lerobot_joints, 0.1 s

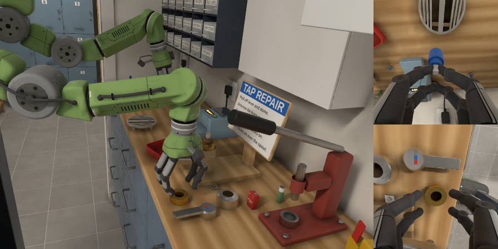R joints 2 -18 68 50 137 123 -63, 489 -214 51, 1 0 -100, -95 -31 0, 47, tips 18 -32 146, 18 31 147, -18 31 146, -18 -32 146. L joints 12 -29 79 66 140 124 39, 509 277 167, 29 2 -96, -6 100 0, 4, tips 18 9 146, 18 -10 147, -18 -5 145, -18 5 145. Torso joints 844. Base. Camera 379 -820 477, 17 90 -39, 98 -16 6
{"right_j1.pos": 2.2, "right_j2.pos": -18.1, "right_j3.pos": 67.8, "right_j4.pos": 49.7, "right_j5.pos": 137.4, "right_j6.pos": 122.7, "right_j7.pos": -62.8, "right_grip.pos": 37, "right_thumb_x.pos": 18.4, "right_thumb_y.pos": -31.6, "right_thumb_z.pos": 146.4, "right_index_x.pos": 18.4, "right_index_y.pos": 31.4, "right_index_z.pos": 146.6, "right_middle_x.pos": -18.4, "right_middle_y.pos": 31.3, "right_middle_z.pos": 146.5, "right_ring_x.pos": -18.4, "right_ring_y.pos": -32.3, "right_ring_z.pos": 146.1, "left_j1.pos": 11.9, "left_j2.pos": -29.0, "left_j3.pos": 79.2, "left_j4.pos": 66.3, "left_j5.pos": 139.5, "left_j6.pos": 123.5, "left_j7.pos": 39.4, "left_grip.pos": 3, "left_thumb_x.pos": 18.4, "left_thumb_y.pos": 9.4, "left_thumb_z.pos": 146.4, "left_index_x.pos": 18.4, "left_index_y.pos": -10.1, "left_index_z.pos": 146.6, "left_middle_x.pos": -18.4, "left_middle_y.pos": -4.9, "left_middle_z.pos": 144.6, "left_ring_x.pos": -18.4, "left_ring_y.pos": 4.8, "left_ring_z.pos": 144.6, "t1.pos": 844.4, "forward.pos": 0.0, "left.pos": 0.0, "turn_left.pos": 0.0}

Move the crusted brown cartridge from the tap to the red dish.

{"right_j1.pos": 1.1, "right_j2.pos": -18.2, "right_j3.pos": 74.7, "right_j4.pos": 48.1, "right_j5.pos": 132.1, "right_j6.pos": 131.7, "right_j7.pos": -66.3, "right_grip.pos": 38, "right_thumb_x.pos": 18.3, "right_thumb_y.pos": -31.5, "right_thumb_z.pos": 146.5, "right_index_x.pos": 18.4, "right_index_y.pos": 31.6, "right_index_z.pos": 146.2, "right_middle_x.pos": -18.4, "right_middle_y.pos": 31.4, "right_middle_z.pos": 147.2, "right_ring_x.pos": -18.4, "right_ring_y.pos": -32.2, "right_ring_z.pos": 146.1, "left_j1.pos": 11.9, "left_j2.pos": -28.9, "left_j3.pos": 79.2, "left_j4.pos": 66.3, "left_j5.pos": 139.5, "left_j6.pos": 123.6, "left_j7.pos": 39.4, "left_grip.pos": 0, "left_thumb_x.pos": 18.4, "left_thumb_y.pos": -13.2, "left_thumb_z.pos": 134.5, "left_index_x.pos": 18.4, "left_index_y.pos": 21.3, "left_index_z.pos": 128.4, "left_middle_x.pos": -18.4, "left_middle_y.pos": 20.6, "left_middle_z.pos": 128.0, "left_ring_x.pos": -18.4, "left_ring_y.pos": -20.7, "left_ring_z.pos": 128.0, "t1.pos": 844.4, "forward.pos": -0.1, "left.pos": 0.1, "turn_left.pos": 0.0}
